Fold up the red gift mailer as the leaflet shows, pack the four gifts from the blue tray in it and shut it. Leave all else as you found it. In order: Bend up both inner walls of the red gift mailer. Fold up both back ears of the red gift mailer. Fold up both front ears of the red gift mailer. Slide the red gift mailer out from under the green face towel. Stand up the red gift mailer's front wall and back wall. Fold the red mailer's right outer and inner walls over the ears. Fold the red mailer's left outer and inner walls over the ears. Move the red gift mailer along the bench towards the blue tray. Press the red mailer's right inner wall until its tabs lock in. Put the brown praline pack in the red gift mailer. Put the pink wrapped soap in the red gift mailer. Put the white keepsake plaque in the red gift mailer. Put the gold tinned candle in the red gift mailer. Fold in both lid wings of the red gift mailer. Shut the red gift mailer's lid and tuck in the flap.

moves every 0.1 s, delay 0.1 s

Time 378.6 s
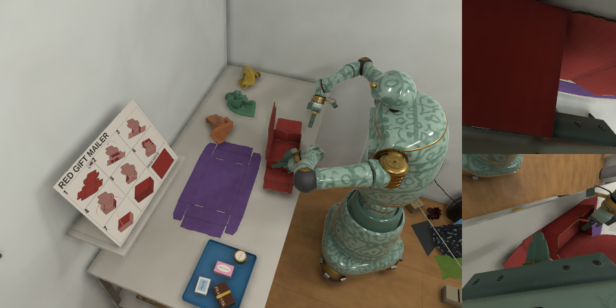C548 R599808577474579444480439423000e675761647 L548817519423560520475500403002e569752446

R481508546
R471513540501501501500
R464517535502500500500
R465517530503500499500
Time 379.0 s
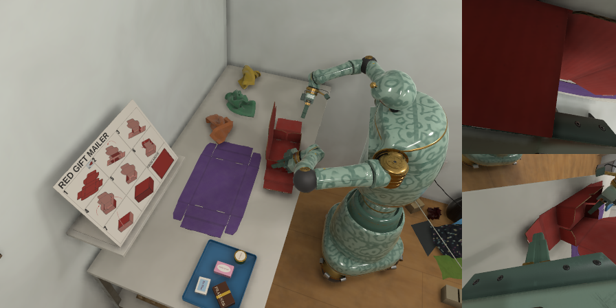C548 R591811597471576442481436425000e677761647 L549817519423560520475500403002e569752446

R477511519
R489505507
R497501501
hold
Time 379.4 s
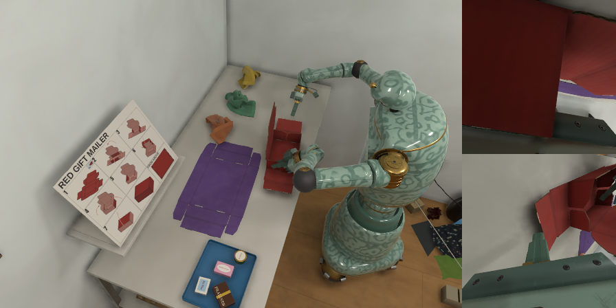C548 R581816605472578444481438424000e668766645 L549817519423560520475500403002e569752446

hold
R496511499499499501500
R491520497497497501500
R490518490496497501500
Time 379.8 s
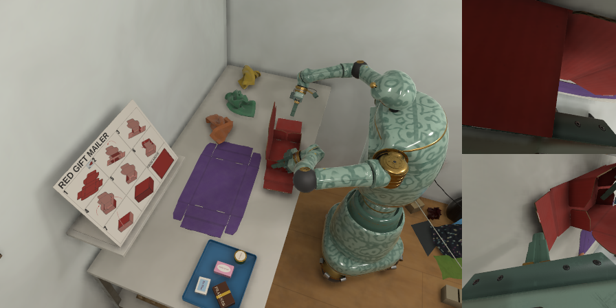C548 R580817605471577444481438424000e667767644 L549817519423560520475500403002e569752446

R492506482496499501500
R495493479496500501500
R495484480495500501500
R495477481495500501500
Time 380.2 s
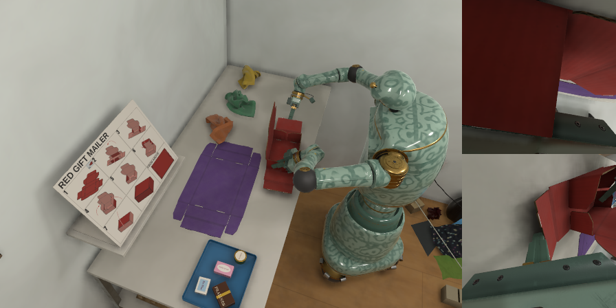C548 R577821599472574438484433427000e663771642 L549817519423560520475500403002e569752446

R495473481497500501500
R495469478
R494468473
R492472468504500499500
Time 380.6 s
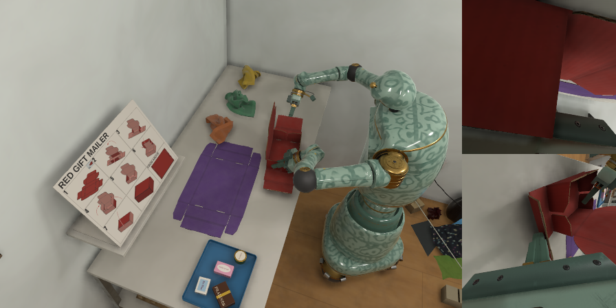C548 R575810591472571435485430430000e661769643 L549817519423560520475500403002e569752446

R491477465508500498527
R491486463512500497500
R491496463514500497540
R490506463516500497533
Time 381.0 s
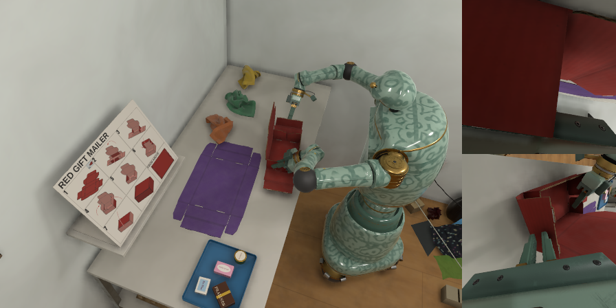C548 R572801577473578443483438423026e651765640 L549817519423561520476500403002e569752446

R491514465517500496522
R494518473517501496500
R496519484517501497495
R497518493516502503500
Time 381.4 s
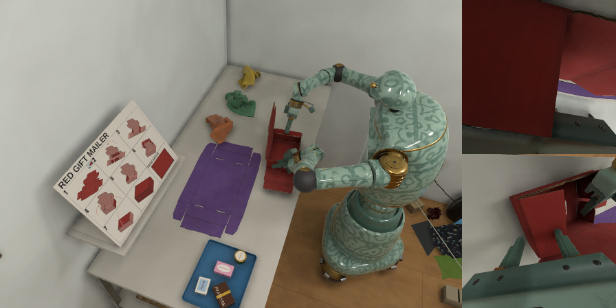C548 R569806564477590463480459411062e635763632 L549817519423561520475500403002e569752446

R496517499514504510491
R496515502512505514500
R495516503512504514490
R494514505514503512500 L500502502501500503500
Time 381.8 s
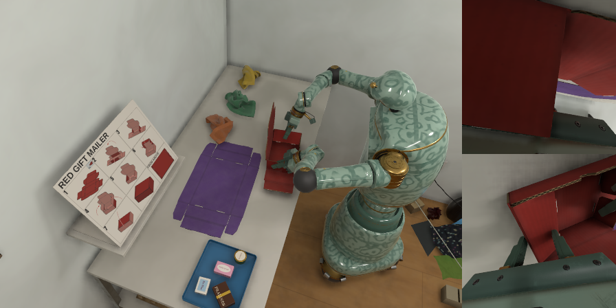C548 R567812562465592484479476405050e631764628 L549817518423561520475500403002e569752446

R494514504516502510490
R494515505516501509492 L500501502
R495516503514501507500e490507489
R497512502508500504500e494504493
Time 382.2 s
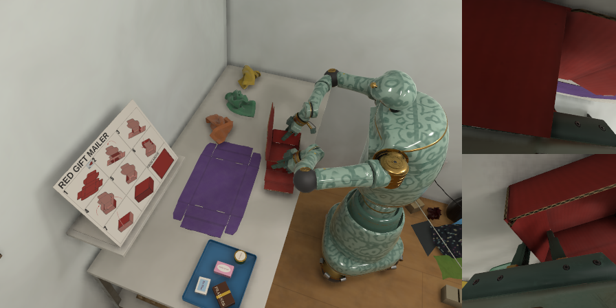C548 R564817565449586508479496402033e626767624 L549817518423561519476500403002e569752446

R499505501503500502500
hold
L500502501
hold
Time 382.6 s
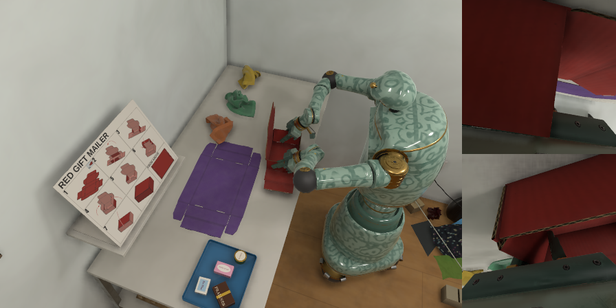C548 R564819565446583512478500402033e626768623 L549817518423561519475500403002e569752446

hold
R501500503501500499490
R501500506502500499490
R501499505502500499473
R500498505
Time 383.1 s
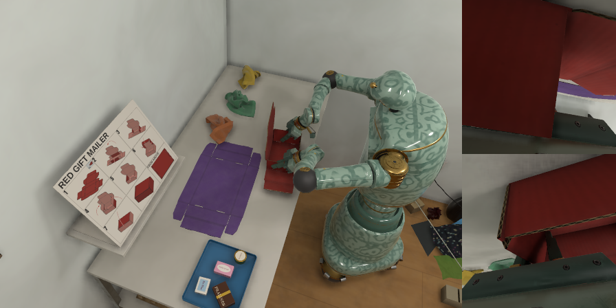C548 R564819566447584512479501402026e626767624 L549817518423561519475500403002e569752446

R500499502502501499500
hold
R500499501
hold
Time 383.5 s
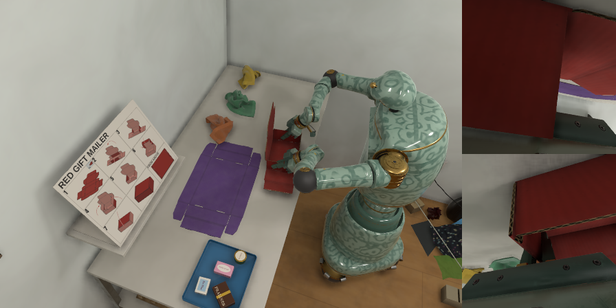C548 R565819567447584513480502402010e627767625 L549817518423561520476501403002e569752446

hold
hold
hold
R499501500501502500507
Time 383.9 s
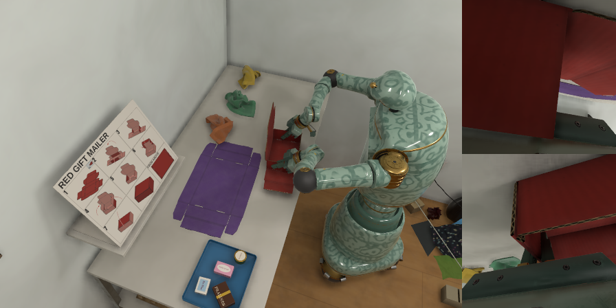C548 R565818568447584513480502402009e627767625 L549817518423561520476501403002e569752446

R499503500
R499505500502501499507
R499507500503501499500
R500509500504501499507
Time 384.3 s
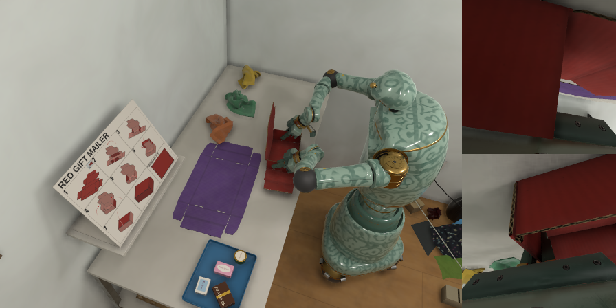C548 R565819568447584513479502402010e627767624 L549817518423561519476500403002e569752446

R500512500504501499500
R500516501504501499507
R500517501505501498500
R501515501505502498507
